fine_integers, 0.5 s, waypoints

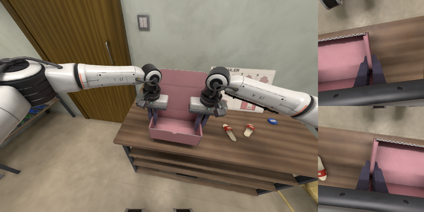R 452 -186 783, 0 -1 -100, 19 98 -1, 8. L 494 29 777, 0 0 -100, 19 98 0, 8. Base. Head 0 43. Camera 153 0 1206, 73 0 -68, 0 -100 0
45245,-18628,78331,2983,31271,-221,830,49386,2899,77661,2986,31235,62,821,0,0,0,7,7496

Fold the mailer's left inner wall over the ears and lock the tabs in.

45289,-18632,78298,2973,31261,-297,695,49429,2881,77646,2977,31247,157,715,0,2,-195,10,7497
